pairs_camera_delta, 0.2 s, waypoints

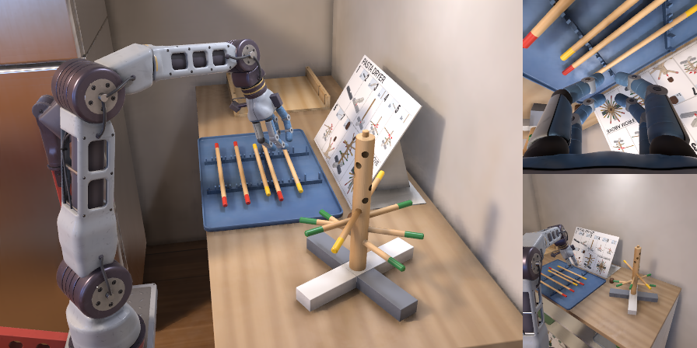R 48 -84 1371, 40 77 50, 36 -64 68, 14, tips 18 -15 147, 18 15 146, -18 15 147, -18 -15 147. Camera 722, -4 -88 -48

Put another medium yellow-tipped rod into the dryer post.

position x=-30 y=-19 z=+91 rotation rx=+1.1 ry=+28.4 rz=+17.8 grip=-1 thumb thumb_x=+0 thumb_y=+0 thumb_z=+0 index index_x=+0 index_y=+0 index_z=+0 middle middle_x=+0 middle_y=+0 middle_z=+0
